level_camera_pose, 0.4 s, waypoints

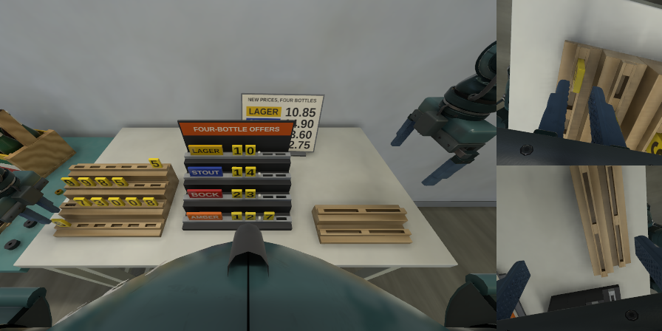R 372 286 278, 1 100 1, 0 1 -100, 110. L -535 440 219, 0 100 0, 0 0 100, 22. Base. Head 0 48. Camera 531, 0 74 67, 100 0 0
R593572320501600501500501400110 L366610305500600500500500600022 B500500500 E500500

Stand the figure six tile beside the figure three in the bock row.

L365612305500600500500500600022
